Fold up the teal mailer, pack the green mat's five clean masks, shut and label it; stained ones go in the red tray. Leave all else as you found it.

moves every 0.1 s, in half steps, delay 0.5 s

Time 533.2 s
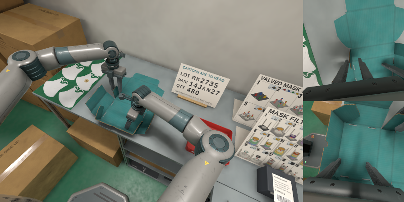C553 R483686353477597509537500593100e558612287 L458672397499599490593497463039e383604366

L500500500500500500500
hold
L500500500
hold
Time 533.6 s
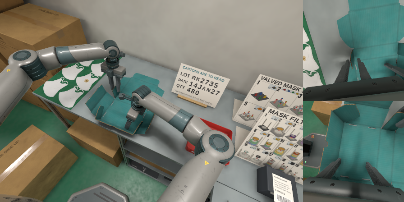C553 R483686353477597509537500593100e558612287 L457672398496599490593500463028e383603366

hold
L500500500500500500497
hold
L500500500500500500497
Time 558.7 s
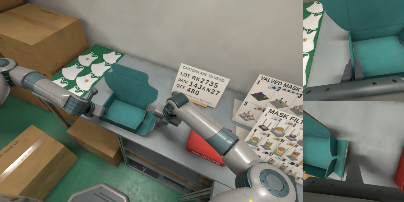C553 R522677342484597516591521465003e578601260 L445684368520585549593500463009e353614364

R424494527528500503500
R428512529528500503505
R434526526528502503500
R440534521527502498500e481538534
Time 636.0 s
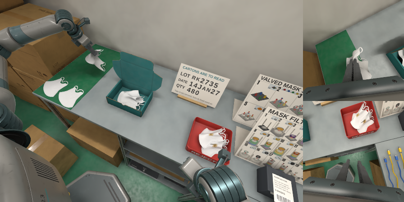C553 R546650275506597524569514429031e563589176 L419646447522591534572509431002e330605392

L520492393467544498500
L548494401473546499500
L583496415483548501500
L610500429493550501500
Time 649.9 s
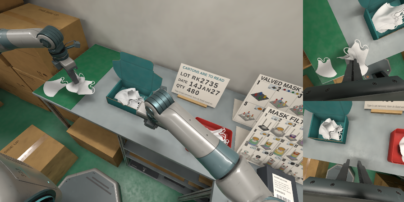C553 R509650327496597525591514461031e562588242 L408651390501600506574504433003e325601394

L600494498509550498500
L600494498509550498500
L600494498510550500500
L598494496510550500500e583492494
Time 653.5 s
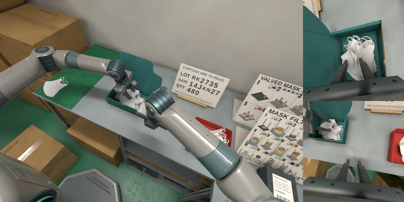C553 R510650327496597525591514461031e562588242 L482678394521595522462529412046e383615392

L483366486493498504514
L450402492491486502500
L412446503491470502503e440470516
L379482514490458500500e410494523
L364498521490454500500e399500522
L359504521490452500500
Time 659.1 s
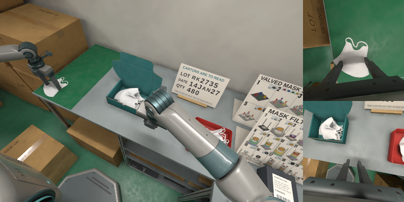C553 R509650327496597525591514461031e562588242 L352686411500600500593500463086e279613368

L495510491498500501490
L495510491498500501490
L495510491498500501490
L495510491500500500490
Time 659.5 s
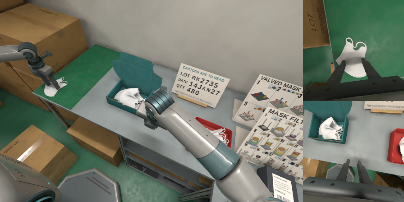C553 R509650327496597525591514461031e562588242 L352686411500600501593500463064e278613368

L495510491500500500490
L495510491498500501490
L495510491498500501490
L496510493498500501490
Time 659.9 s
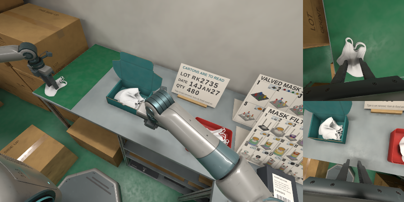C553 R509650327496597525591514461031e562588242 L352686410500600501593500463046e278613368

L496508493498500501490
L495496494498500501491
L496478495498500501491
L497446497500500500495
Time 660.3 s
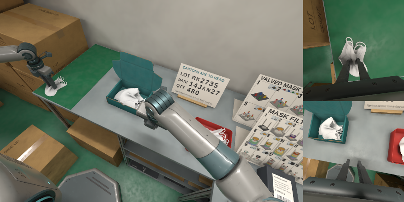C553 R509650327496597525591514461031e562588242 L352686410500600501593500463027e278613367

L500410497
L500380497
L499372496
L497402497
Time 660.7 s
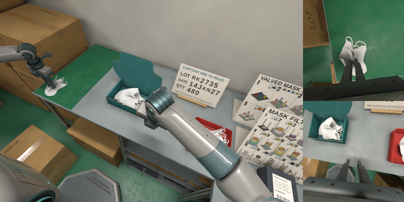C553 R509650327496597525591514461031e562588242 L351686409500600500593500463009e278613367

L499442498
hold
hold
hold
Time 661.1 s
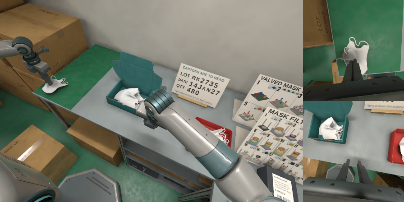C553 R509650328496597525591514461031e562588242 L351676409500600500593500463003e277611367

hold
L538472492502514499500e526490525
L574448486504526499500e553484545
L607428482507538499500e575476560
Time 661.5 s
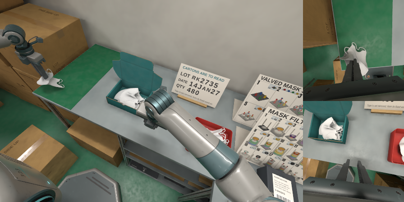C553 R509650328496597525591514461031e562588242 L351664409500600500593500463003e278608368

L620422481508542501500
L626428479508546501500
L630436478508548501500
L634452477507550499500
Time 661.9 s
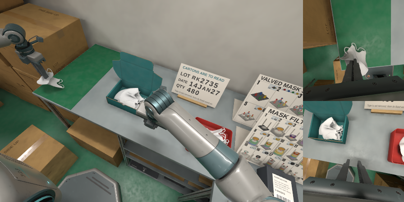C553 R509650327496597525591514461031e562588242 L353662409500600501592500460003e278608368

L637466477509550498500
L637478477509550498500
L637484477509550498500e619486547
L637486477510550500500e620482541
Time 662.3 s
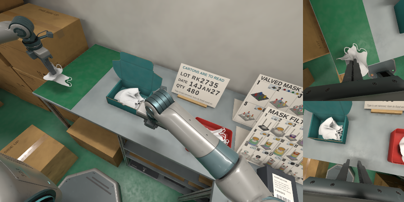C553 R509650328496597525591514461031e562588242 L372651407500600505580503441003e291604378

L637488477510550500500
L639488476510550500500
L639490476509550498500
L639490476509550498500
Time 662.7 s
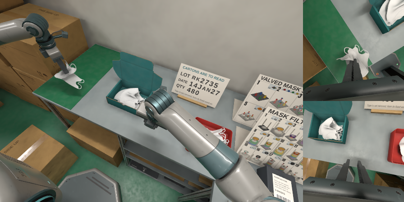C553 R509650328496597525591514461031e562588242 L393646404502600509562506421002e308602388

L637490477509548498500
L637490477509548498500
L636490476509550498500
L637490477510550497500e618488495
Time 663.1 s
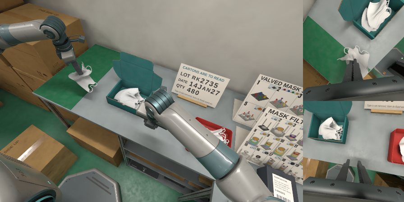C553 R509650327496597525591514461031e562588242 L418644400505599513535510407002e332599395

L636490476510550497500
L637488477510550497500
L636492476510550497500
L636512479512548498500
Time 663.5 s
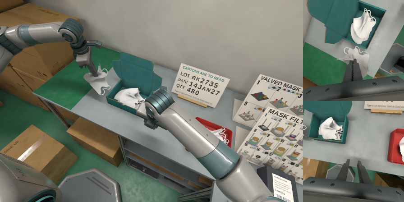C553 R509650327496597525591514461031e562588242 L437642398509598515513514402002e347598397

L627538483512544498500
L597578492510534497500
L564608502510522497500
L532632510509510495500e513574500
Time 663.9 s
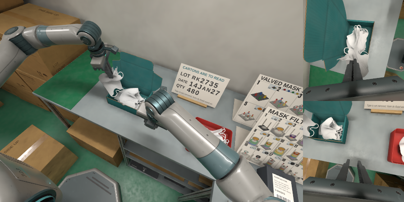C553 R510650327496597525591514461031e562588242 L458641394514598516486518403002e365596396

L514638514509504495500
L506628513
L502612509505500496500
L500584503
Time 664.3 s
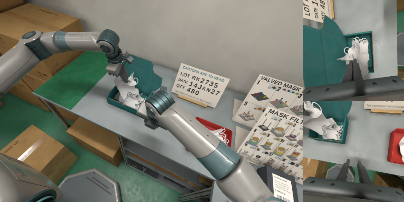C553 R510650327496597525591514461031e562588242 L478648392518597518465524409002e382598393

L498558501502500499528
hold
L497508500502500499523
hold
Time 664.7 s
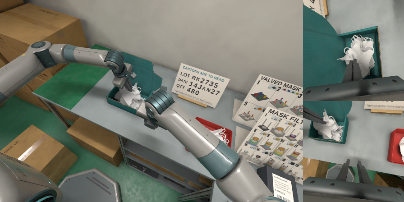C553 R509650327496597525591514461031e562588242 L481671395520595522462528412002e383612392

hold
hold
hold
hold
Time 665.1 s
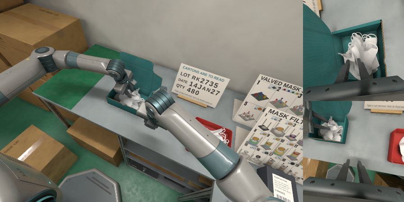C553 R510650327496597525591514461031e562588242 L481678395521595522463529412044e383616392

L494498499
hold
hold
L496498501
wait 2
L496452495497500500500
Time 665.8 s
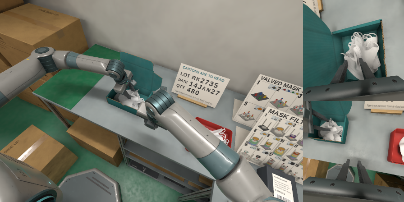C553 R510650327496597525591514461031e562588242 L481678395521595523463530412046e383616392

L494408492496500501500
L491370486494500502500
L490368482494500502514
L493400485
hold
L496476495498502501500
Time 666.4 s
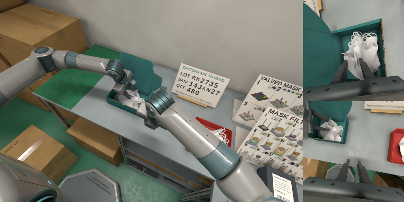C553 R510650327496597525591514461031e562588242 L480677395521595523463529412046e382616392

L496492498
hold
L496496498500500500500
hold
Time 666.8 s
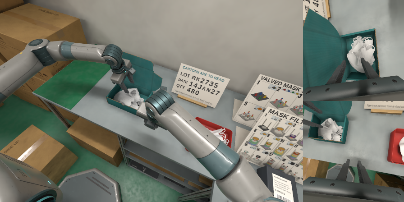C553 R510650327496597525591514461031e562588242 L480658393520596520463526411060e383606393

L497498500
hold
hold
hold
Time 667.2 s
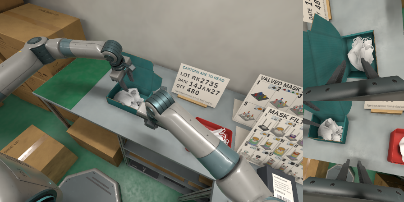C553 R510650327496597525591514461031e562588242 L480655393520596519462526411060e383604393

R498472538503492497500 L468468506491502492500e458488512
R497446578509484495494 L441438513482504484497e414486522
R495422613512478493500 L415414529472504476500e375494528
R492412629514476491489 L405412542467506473496e364506524
R495410632514474491500 L405420558463506471500
R498412632515474493492 L411430571463508471497
R499412631515474493500 L413436580463508468500
